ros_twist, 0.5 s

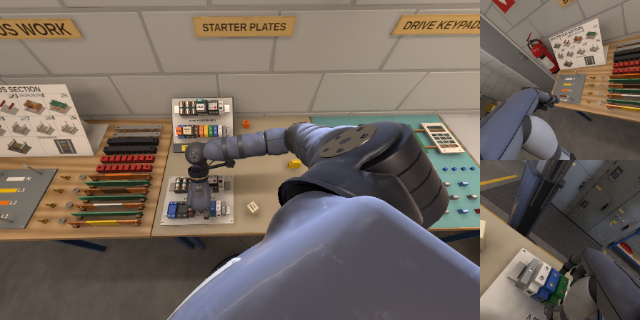R 346 -124 46, 0 0 -100, -73 68 0, 35, tips 15 12 124, 14 78 125, 7 45 62, -10 43 56, -22 41 51. L 495 359 431, 0 0 -100, -100 0 0, 96, tips 15 12 123, 21 -106 124, 4 -106 125, -13 -107 122, -28 -104 102. Base. Head -44 57. Camera 100 -48 727, 39 -37 -84, -69 -72 0

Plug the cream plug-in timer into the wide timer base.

right_twist: {linear: {x: -0.062, y: -0.067, z: 0.130}, angular: {x: -0.01, y: 0.00, z: 0.34}}
right_gripper: {position: 0.034}
right_thumb: {thumb_x: 0.000, thumb_y: 0.010, thumb_z: 0.000}
right_index: {index_x: 0.003, index_y: -0.002, index_z: 0.000}
right_middle: {middle_x: 0.000, middle_y: -0.003, middle_z: 0.025}
right_ring: {ring_x: 0.001, ring_y: -0.005, ring_z: 0.019}
right_little: {little_x: 0.000, little_y: -0.005, little_z: 0.017}
left_twist: {linear: {x: 0.000, y: 0.000, z: 0.000}, angular: {x: 0.00, y: 0.00, z: 0.00}}
left_gripper: {position: 0.096}
left_thumb: {thumb_x: 0.000, thumb_y: 0.000, thumb_z: 0.000}
left_index: {index_x: 0.000, index_y: 0.000, index_z: 0.000}
left_middle: {middle_x: 0.000, middle_y: 0.000, middle_z: 0.000}
left_ring: {ring_x: 0.000, ring_y: 0.000, ring_z: 0.000}
left_little: {little_x: 0.000, little_y: 0.000, little_z: 0.000}
cmd_vel: {linear: {x: 0.000, y: 0.000}, angular: {z: 0.000}}
head: {pan: 0.00, tilt: 0.00}
